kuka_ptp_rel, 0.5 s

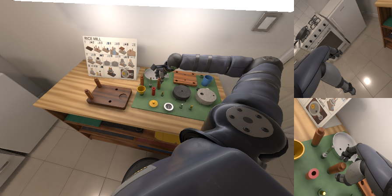R joints 80 83 -89 117 52 -61 62, 501 -406 100, 0 1 -100, 96 -28 0, 40, tips 15 19 124, 24 74 126, 7 75 125, -10 40 66, -21 39 60. L joints 63 130 -66 136 77 -52 49, 300 500 200, 0 0 -100, -88 -48 0, 96, tips 15 12 123, 21 -106 124, 4 -106 125, -13 -107 122, -28 -104 102. Torso joints 709. Base. Head -34 52. Camera 113 -42 554, 52 -35 -78, -56 -83 0

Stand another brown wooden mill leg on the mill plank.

R: PTP_REL {A1 -1.84, A2 -0.51, A3 -0.88, A4 -0.61, A5 -2.24, A6 1.84, A7 1.60}
R: GRIP(39.4)
R: SET_thumb({thumb_x -0.1, thumb_y 1.2, thumb_z 0.0})
R: SET_index({index_x 0.0, index_y -1.1, index_z 0.0})
